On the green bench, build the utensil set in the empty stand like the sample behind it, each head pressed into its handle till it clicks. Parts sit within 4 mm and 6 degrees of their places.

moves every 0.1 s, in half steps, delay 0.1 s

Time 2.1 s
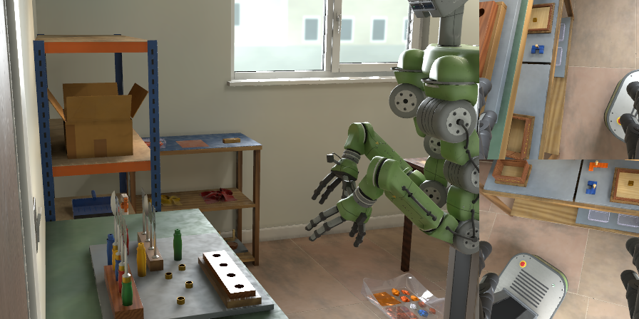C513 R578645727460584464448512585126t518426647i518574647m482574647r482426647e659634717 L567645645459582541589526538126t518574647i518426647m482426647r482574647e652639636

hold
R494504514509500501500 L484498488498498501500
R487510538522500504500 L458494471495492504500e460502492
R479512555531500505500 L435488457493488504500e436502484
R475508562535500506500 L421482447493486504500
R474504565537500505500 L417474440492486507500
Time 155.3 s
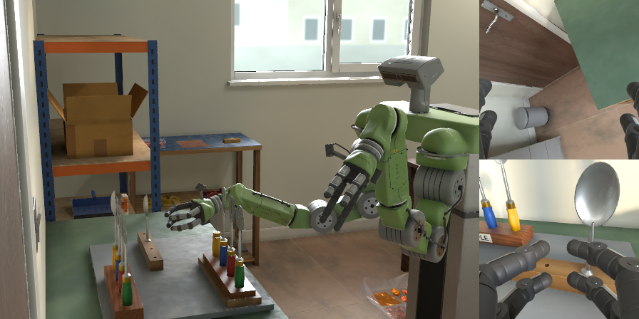C513 R444658709417514447446500584018t518483646i518517645m482517646r482483646e572665749 L552600560447568449506563578126t518574647i518426647m482426647r482574647e605627615

R433542519489502520500
R450524507493502511500r500499500
R468510497495502506500
R484502490
R491502490
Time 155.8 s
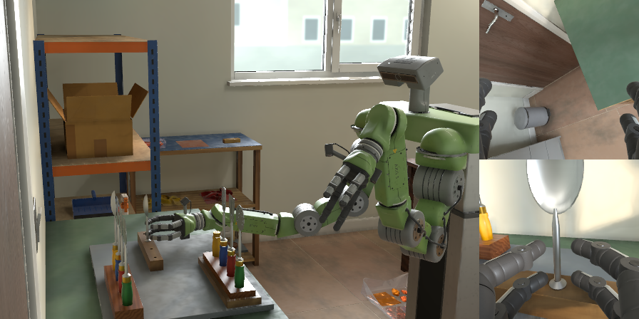C513 R429666711415500448448500585024t518480647i518520647m482520647r482480647e560668749 L552600560447568449506563578126t518574647i518426647m482426647r482574647e605627615

R494498494
R497498497
hold
hold
hold
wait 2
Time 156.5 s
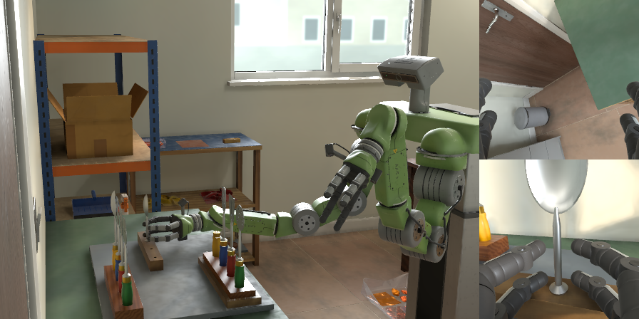C513 R428666710415500448448500585024t518480647i518520647m482520647r482480647e558668749 L552600560447568449506563578126t518574647i518426647m482426647r482574647e605627615

R502498499
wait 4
R502496499t500503500i500497500m500497500r500503500
Rt500505500i500495500m500495500r500505500
Ri500495500m500494500r500505500
Rt500505500i500494500m500494500r500505500
Rt500505500i500494500m500494500r500505500
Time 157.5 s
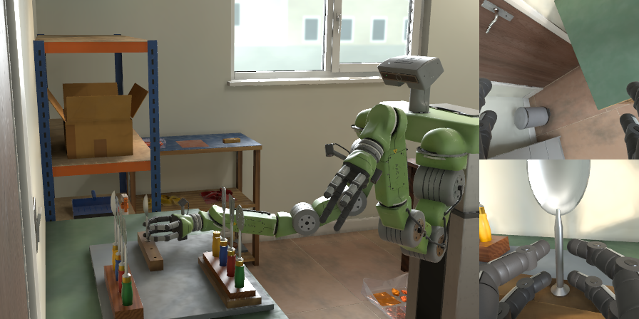C513 R428666710415500448448500585014t518485647i518515647m482514647r482485647e558668749 L552600560447568449506563578126t518574647i518426647m482426647r482574647e605627615

Rt500505500i500494500m500494500r500505500
Rt500505500i500494500m500494500r500505500
Rt500505500i500494500m500494500r500506500
Rt500502499i500496498m500496498r500503498
Rt500505497i500491495m500491495r500508496
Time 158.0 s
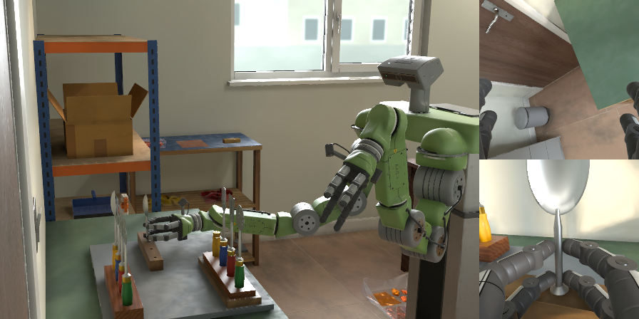C513 R428666710415500448448500585004t518489648i518510648m482510648r482489648e558668749 L552600560447568449506563578126t518574647i518426647m482426647r482574647e605627615

Rt500507496i500488494m500488494r500511495
Ri500490495m500490495
hold
Rr500510496
hold
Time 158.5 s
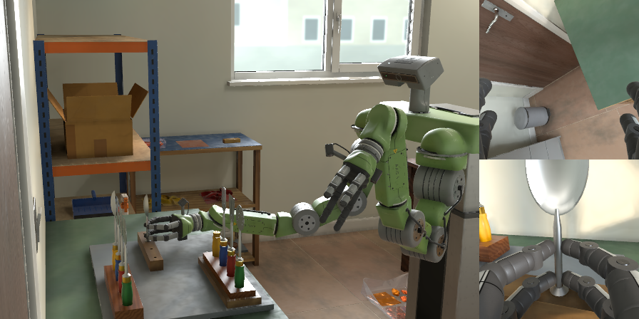C513 R428666710415500448448500585003t518490646i518509646m482509646r482490647e558668749 L552600560447568449506563578126t518574647i518426647m482426647r482574647e605627615

R503494501
R503474501
R503450501
R503436501
R508434498
R532440488
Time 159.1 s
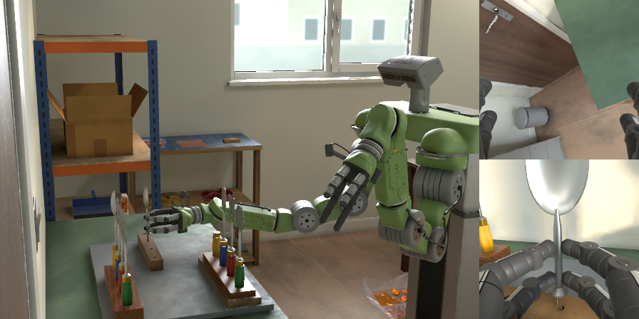C513 R428658710415500448448500585003t518490646i518509646m482509646r482490647e558665749 L552600560447568449506563578126t518574647i518426647m482426647r482574647e605627615

R559446475
R581452464
R593456457500502500500
R595460450
R594462446
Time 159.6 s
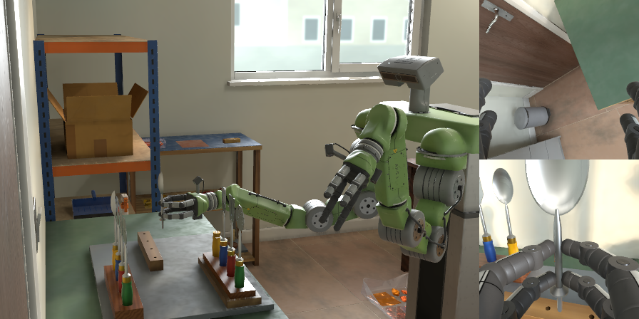C513 R443645703414500448448500586003t518490646i518509646m482509646r482490647e571664746 L552600560447568449506563578126t518574647i518426647m482426647r482574647e605627615

R594470444
R596480443
R598484445
R599486447
R590488453
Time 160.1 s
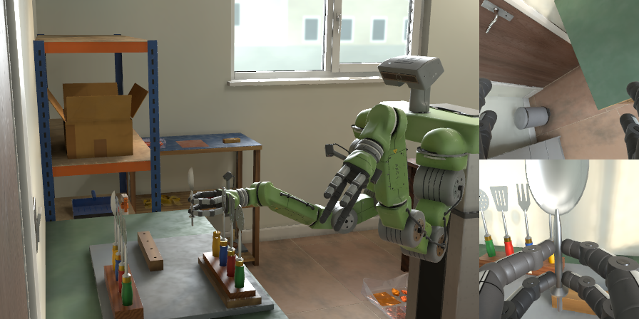C513 R468638688414500449449500586003t518490646i518509646m482509646r482490647e590665745 L552600560447568449506563578126t518574647i518426647m482426647r482574647e605627615

R576492460
R552498473
R529504485500500500500
R511506495
R504506499
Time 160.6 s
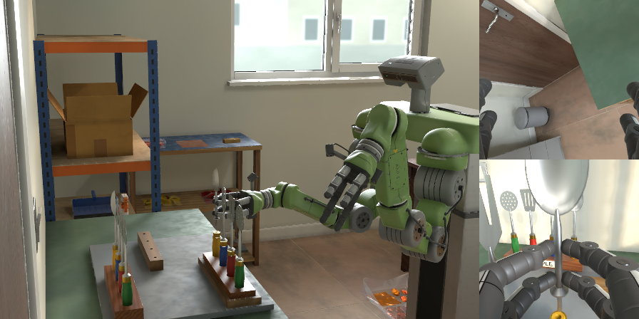C513 R485636679414500449449500586003t518490646i518509646m482509646r482490647e601665746 L552600560447568449506563578126t518574647i518426647m482426647r482574647e605627615

hold
R503502503
R501500504
hold
R501498502
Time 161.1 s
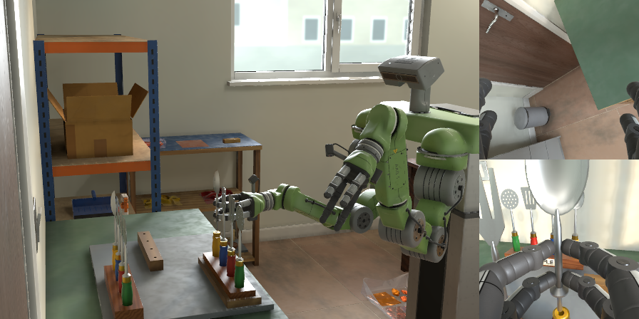C513 R485637678414500449449500586003t518490646i518509646m482509646r482490647e601665746 L552600560447568449506563578126t518574647i518426647m482426647r482574647e605627615

R501504502
R498506501e495508497
R499508503
R501510502
R501508502
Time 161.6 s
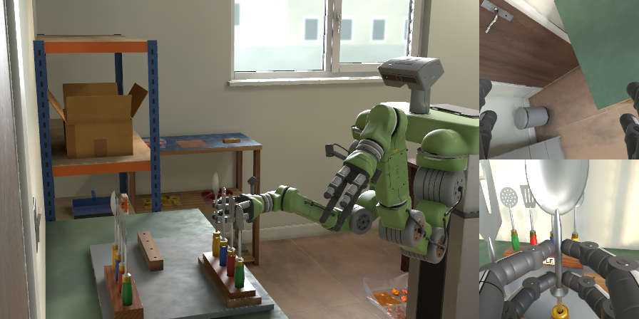C513 R484639678414500449449500586003t518490646i518509646m482509646r482490647e601666746 L552600560447568449506563578126t518574647i518426647m482426647r482574647e605627615

R501508502
R501504504
R503502503
hold
hold
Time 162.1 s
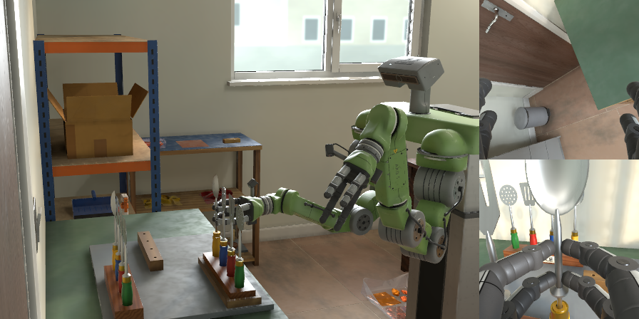C513 R485641678414500449449500586003t518490646i518509646m482509646r482490647e602667746 L552600560447568449506563578126t518574647i518426647m482426647r482574647e605627615

R501516502i500491497m500491496r500511495
R500534500
R498544501
R498542501
R501546502
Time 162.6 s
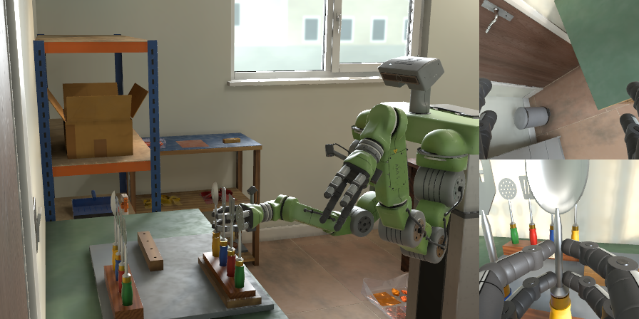C513 R484647678414499449449500586003t518490646i518510647m482509646r482490646e602668747 L552600560447568449506563578126t518574647i518426647m482426647r482574647e605627615

R499556503
R496550501i500489495m500489495r500509496
R496548501
hold
hold
R496534501t500503499i500495498m500495498r500505498
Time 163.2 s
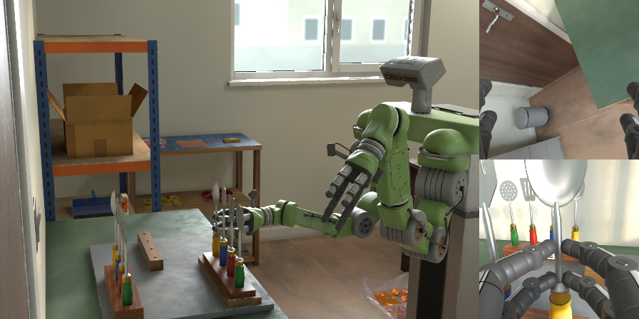C513 R485648678414496449449500586003t518490646i518509647m482509646r482490646e603670747 L552599560447568449506563578126t518574647i518426647m482426647r482574647e605627615

R499520503t500501500i500500501m500500501r500501500
R499506503t500499500i500501500m500501500r500499500
R501494504t500498500i500502500m500502500r500498500
R501492504t500497499i500502499m500502499r500498499
Rt500497500i500503500m500503500r500497500
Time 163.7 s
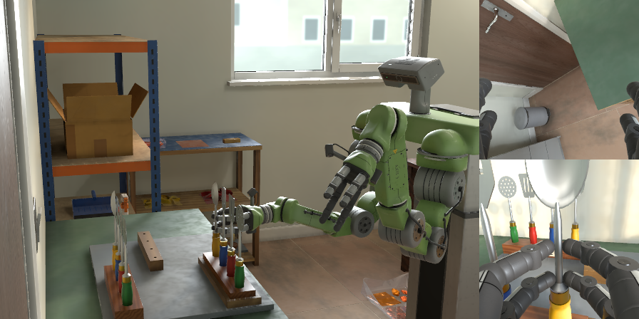C513 R484648678414500449449500586008t519488646i518512647m482512647r482488646e603669747 L551600559447568449506563578126t518574647i518426647m482426647r482574647e605627615

Rt500492500i500509500m500509500r500491500
Rt500492500i500510500m500510500r500491500
Rr500493500
Rt500497500m500504500
hold
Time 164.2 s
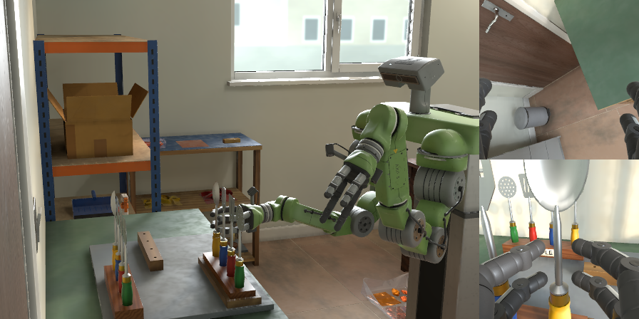C513 R484647678414500449449500586026t519479646i518521647m482521647r482479646e603669747 L552600560447568449506563578126t518574647i518426647m482426647r482574647e605627615

hold
R501498504
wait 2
R501500502
R508498506
R523496514
R535492506501502497500
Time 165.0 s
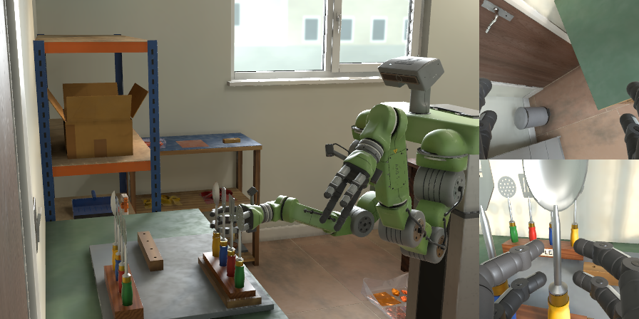C513 R485647679414500449449500586028t519478646i518522647m482522647r482478646e603669747 L552600559447568449506563578126t518574647i518426647m482426647r482574647e605627615

R543488483504504492500
R550486459509508487500t500494500i500505500m500506500r500494500
R558482444511512480500t500488500i500511500m500511500r500488500
R563480441513516475500t500484500i500516500m500516500r500484500
R568482448512518471500t500484500i500517500m500517500r500483500
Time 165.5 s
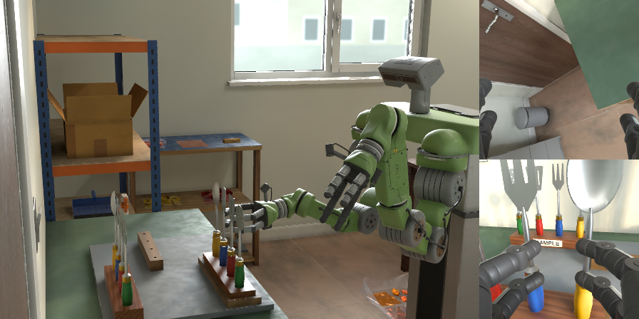C513 R497645672412511454453500589037t519473646i518526647m482526647r482474646e607666748 L552600560447568449506563578126t518574647i518426647m482426647r482574647e605627615

R572486457512518471500
R577488466512516471500
R582490468510516470500
R586492467510516470500
R580490467509514474500
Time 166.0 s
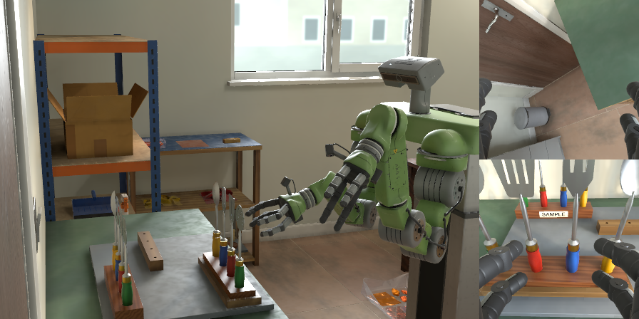C513 R518642660413540472469501595069t519457646i518543647m482543647r482457646e603657734 L552600560447568449506563578126t518574647i518426647m482426647r482574647e605627615

R565490472507510481500
R541494483
R517498495
R503500501499500498500
hold
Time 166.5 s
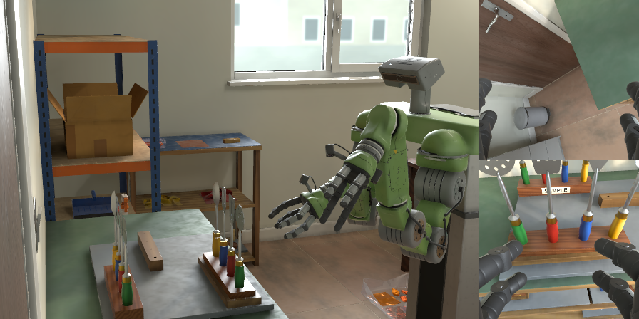C513 R530641654416550479475500597069t519457646i518543647m482543647r482457646e604653727 L552600559447568449506563578126t518574647i518426647m482426647r482574647e605627615

R501500502
hold
hold
hold
R501498504
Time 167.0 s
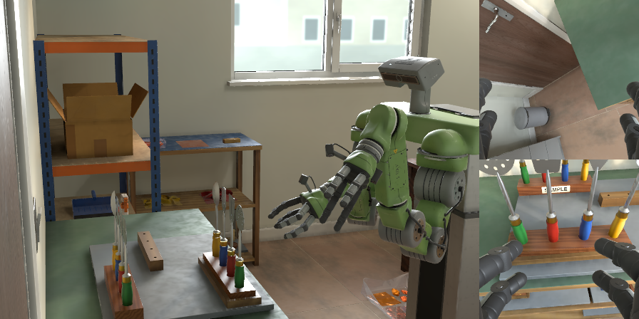C513 R530641654416551479475500597069t519457646i518543647m482543647r482457646e604653727 L552600559447568449506563578126t518574647i518426647m482426647r482574647e605627615

hold
hold
hold
hold
hold
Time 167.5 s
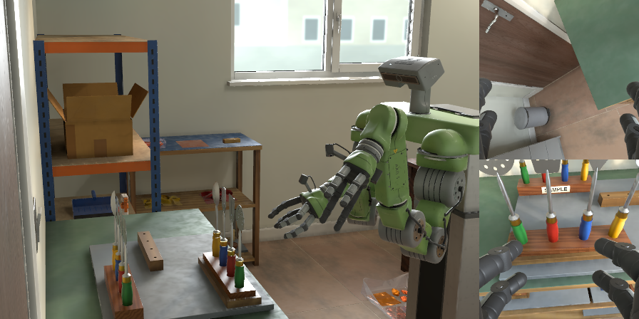C513 R530641654416551479475500597069t519457646i518543647m482543647r482457646e604653727 L552600559447568449506563578126t518574647i518426647m482426647r482574647e605627615

hold
hold
hold
hold
hold
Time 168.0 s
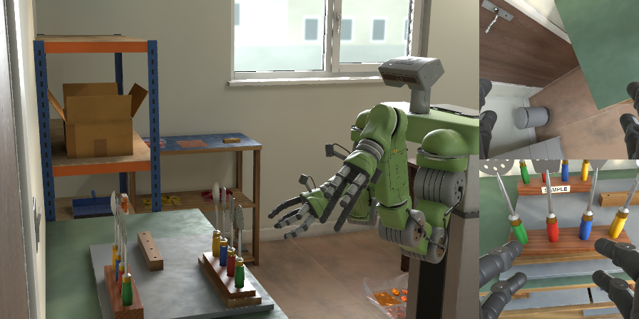C513 R530641654416551479475500597069t519457646i518543647m482543647r482457646e604653727 L552600559447568449506563578126t518574647i518426647m482426647r482574647e605627615

done
